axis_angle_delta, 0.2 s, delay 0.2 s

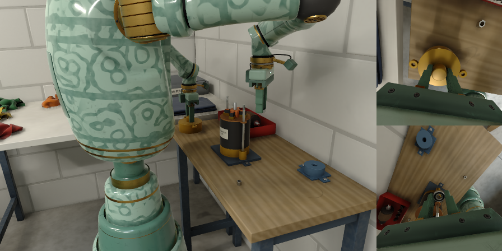R 400 -123 982, 0 -1 -100, -72 -69 1, 27. L 314 297 834, -1 0 -100, -3 -100 0, 34. Base. Camera -77 -857 1243, 29 89 -34, 94 -33 -4

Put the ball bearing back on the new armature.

right position: -1.8 8.6 3.2; rotation: 0.70 0.72 0.06 0.3; gripper: 0.0
left position: 0.0 0.0 0.1; rotation: -0.26 -0.87 -0.43 0.1; gripper: 2.3
base: 0.0 0.0 0.0
